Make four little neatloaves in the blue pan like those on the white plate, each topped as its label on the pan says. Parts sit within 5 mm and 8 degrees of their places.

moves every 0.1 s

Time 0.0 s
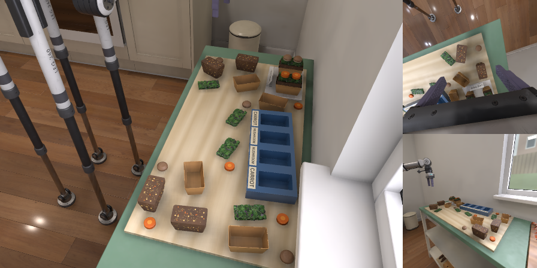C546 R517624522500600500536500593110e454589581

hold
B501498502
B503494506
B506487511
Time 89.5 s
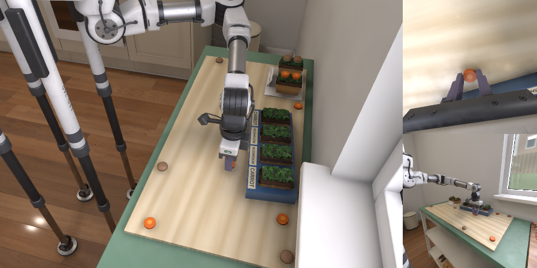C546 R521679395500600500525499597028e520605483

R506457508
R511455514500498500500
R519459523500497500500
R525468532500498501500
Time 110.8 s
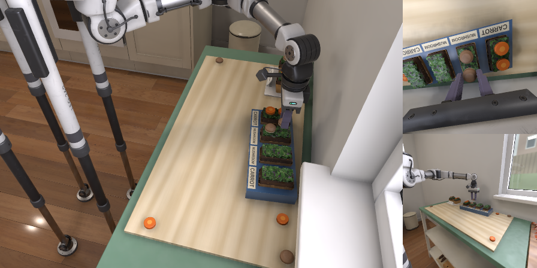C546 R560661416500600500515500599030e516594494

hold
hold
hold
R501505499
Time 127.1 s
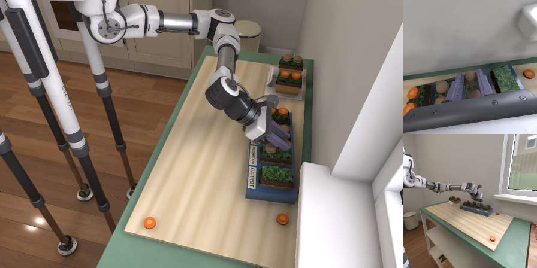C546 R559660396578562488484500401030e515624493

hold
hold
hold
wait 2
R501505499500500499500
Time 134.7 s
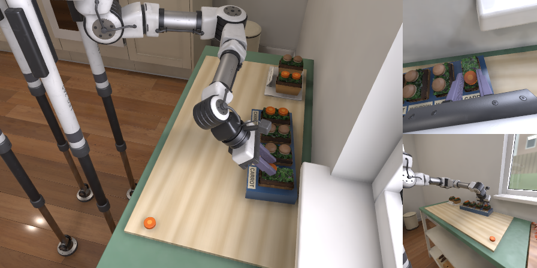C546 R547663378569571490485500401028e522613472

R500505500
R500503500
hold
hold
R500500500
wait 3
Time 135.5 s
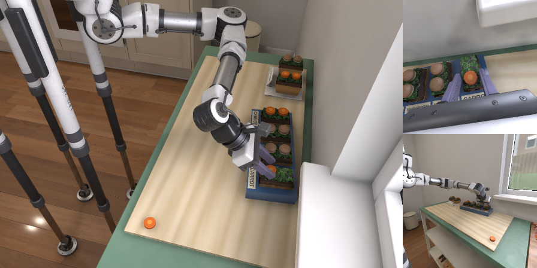C546 R547665378569571490485500401040e522613472

R492488497501501502500
R481477494501501504503
R465479490501501505500
R453487486501501506500e502493477
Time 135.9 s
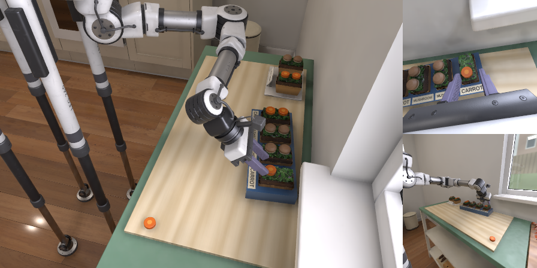C546 R541659376566574490484500401040e522611469

R447494484501502507500e501485470
R445497483501502507500e501476467
R445500483502502507500
R445501483502501507500
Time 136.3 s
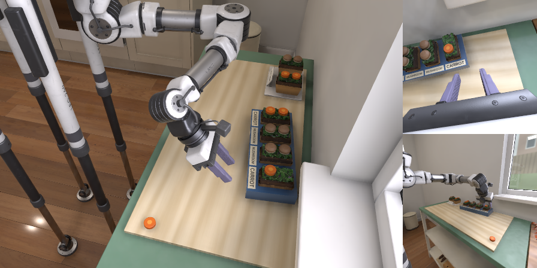C546 R516657368558581489481501402043e522604454

R445502483501501507500
R445504484501502507500
R446506483501502507500
R447509482502502508500
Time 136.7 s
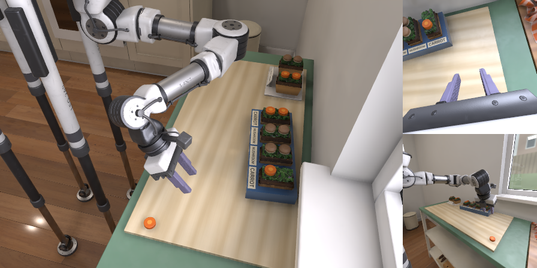C546 R492658361549587489479500402043e519608437

R448514482502502508500
R450520482501501507500
R459530482501501507500e485470464
R470538484502502507500
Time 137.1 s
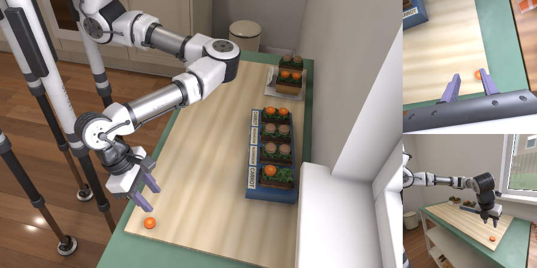C546 R472665354540591491477500403043e512608421

R487535489501501505500
R498531494501501505500
R503516497
R502505500
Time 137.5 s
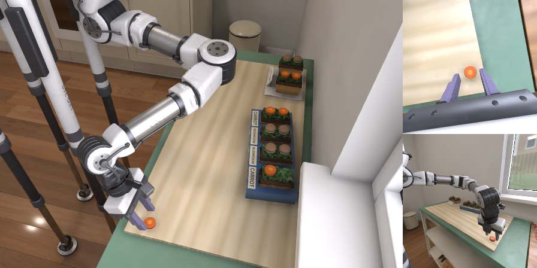C546 R468679350533594492475501403043e510610418

hold
hold
R503504499499501500497
R505508498499501500496
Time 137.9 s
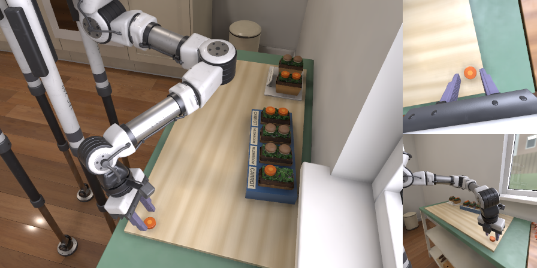C546 R468680350533594492475500403043e511611418

R504508498
R503506499
R502504499
R501503500500500500497
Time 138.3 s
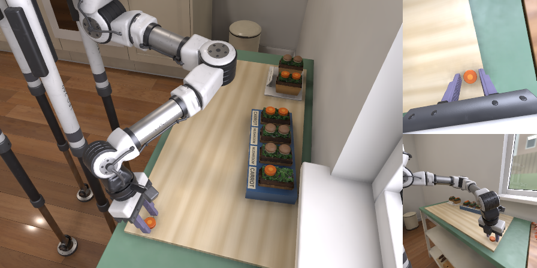C546 R470683349533594491474500403039e511612419

R500501500
R500500500500500500497
hold
R500500500500500500497
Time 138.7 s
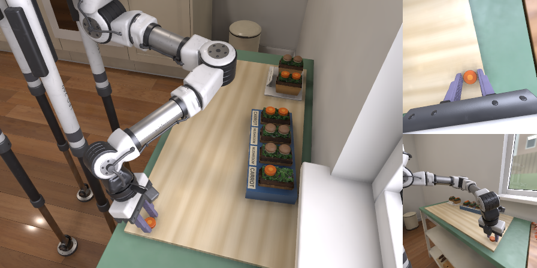C546 R470683349533594491474500403033e511612419

hold
R500500500500500500497
hold
hold
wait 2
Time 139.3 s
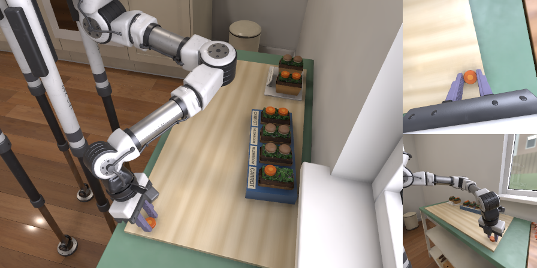C546 R470683349533594491474500403029e511612419

R496484502
R493467504500499500500
R500456508500498500500
R513454512
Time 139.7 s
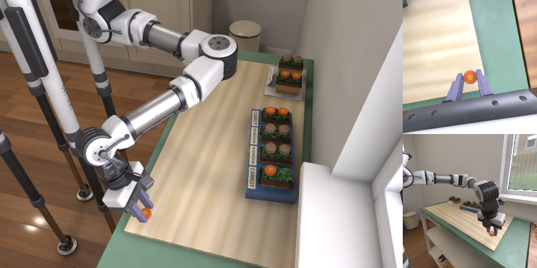C546 R469671351533594491476500403029e512606420

R529460515500498500500
R541469517
R548479517500498500500
R552486515
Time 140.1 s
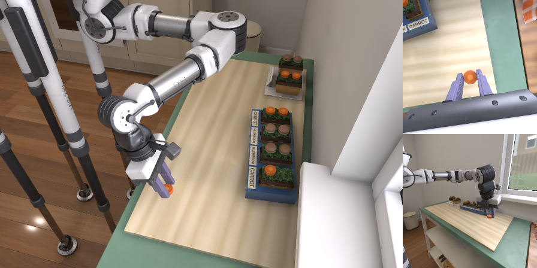C546 R485657358533594492478499402029e518598435

R554492515501498500500
R555496515
R555498514500498499500
R555499514
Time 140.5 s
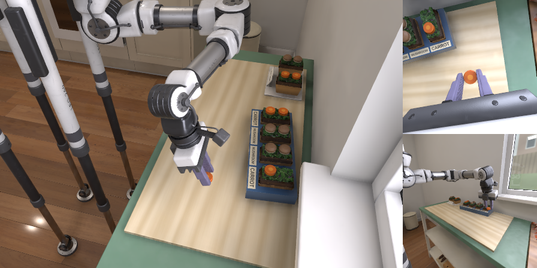C546 R508655364533594493481500402029e522597452

R555500514500498500500
R554501514
R554503514500499500500
R555504514500498499500e500506517
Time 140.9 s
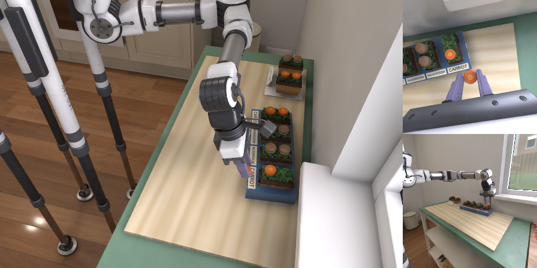C546 R532655370533594494483500402029e522597463

R555505513500498499500e500508515
R552508513
R539511510500499499500
R525514507
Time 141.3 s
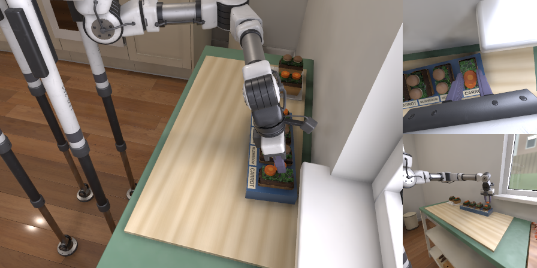C546 R552658376534594495485500401029e522600468

R512509503500499500500
hold
R500500499
hold
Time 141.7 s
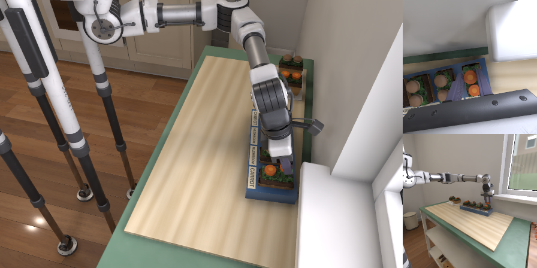C546 R556661377534594495486500401029e522602468

R500501499
R500505499
R500510499
R500510499499500500500
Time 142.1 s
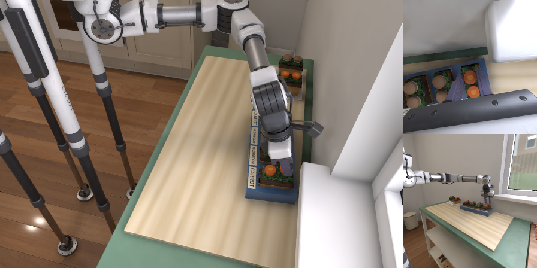C546 R556663376534594495486500401029e522603468

R500508499499500500511
R500505500
hold
R500501500
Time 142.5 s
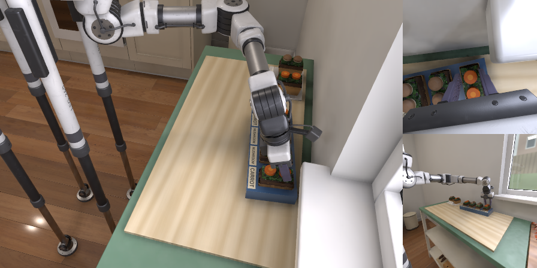C546 R556666376534594495486499401040e522604468

hold
hold
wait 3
R495489501
R488478503501500500540
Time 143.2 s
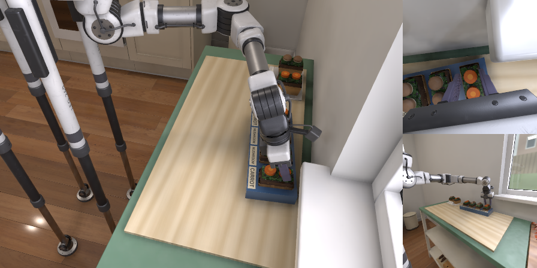C546 R555664376534594495486499401040e522603468

R479470505501500501500
R470469506501501503500
R464471508501500507500
R459476510502500510500
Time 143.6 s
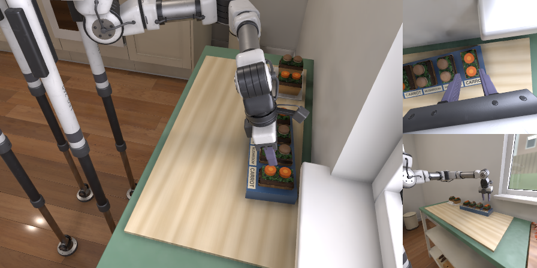C546 R544651379529595496485500401040e522597471

R457480511502500511500
R455483511502500511500
R454485512502500511500
R453487512502500510500
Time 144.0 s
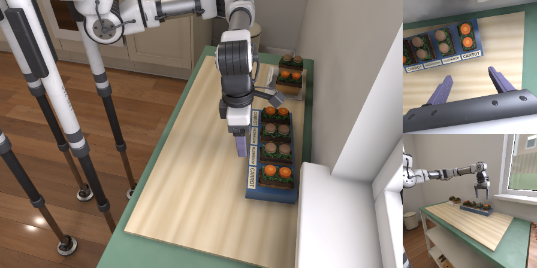C546 R524643384515599498485500401080e521594474

R453490512501500510500
R454492511501500509500e500503503
R462494510501500507500e500504501
R473496507501500505500
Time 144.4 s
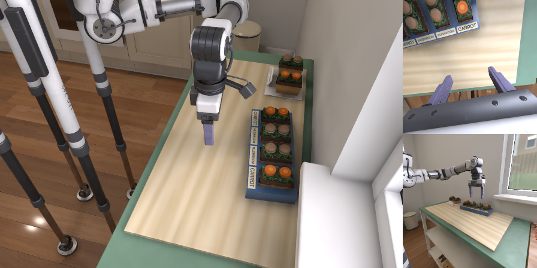C546 R506639388503600499485500401080e521594476

R485498504
hold
R499500500501500501500
hold
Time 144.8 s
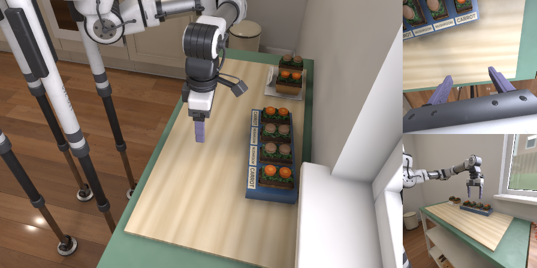C546 R502639389501600500485500401080e521594476

hold
hold
hold
hold
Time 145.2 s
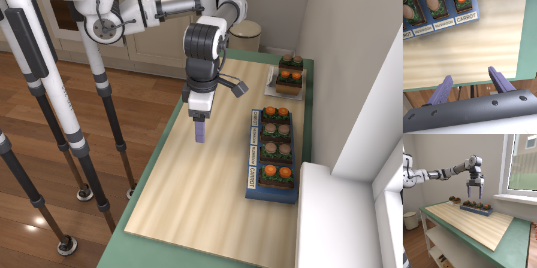C546 R502639389500600500485501401080e521594476

hold
hold
hold
hold
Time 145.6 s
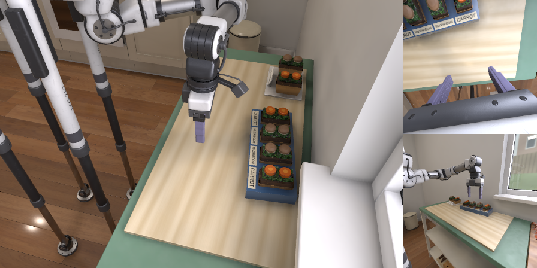C546 R502639389500600500485500401080e521594476

done
